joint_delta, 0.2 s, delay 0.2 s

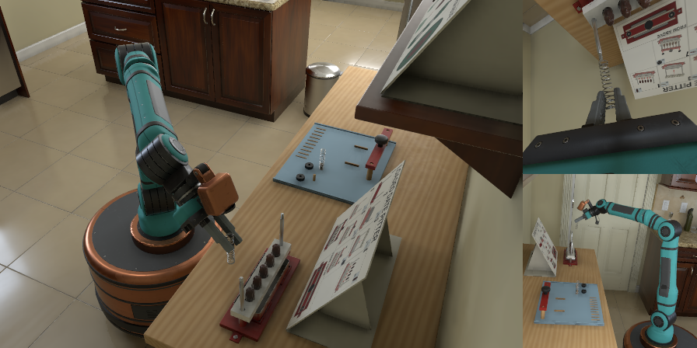R joints 31 5 87 40 47 -52, 795 -317 260, 80 7 -59, -8 100 1, 16. Base. Camera 1278 -783 948, -52 60 -61, 75 66 1

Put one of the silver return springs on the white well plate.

R487528479489481511495
